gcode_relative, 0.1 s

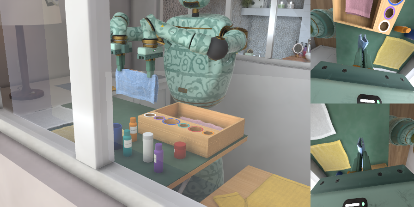R 483 -121 225, 0 0 -100, -100 -1 0, 6. L 482 69 224, -1 0 -100, 100 -1 -1, 4. Base. Camera 1485 996 517, -71 -64 -30, -67 74 1

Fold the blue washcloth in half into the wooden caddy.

T1 G91 G1 X0.0 Y0.0 Z0.0 A0.0 B0.0 C0.0 S7.1
T2 G91 G1 X0.0 Y0.0 Z0.0 A0.0 B0.0 C0.0 S0.0
M100 (base) 0.4 25.9 0.0
